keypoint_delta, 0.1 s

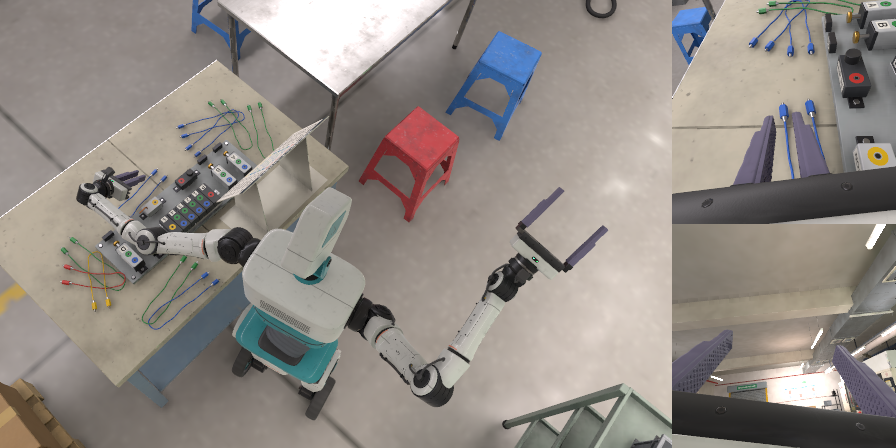R 700 1134 609, 57 -63 53, 78 23 -57, 128. L -549 1917 1090, 43 61 66, 84 0 -55, 22. Base. Camera 1995, 9 90 43, 99 -10 0

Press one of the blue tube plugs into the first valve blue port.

R500500500 L500499502507502494494502502 B500500500
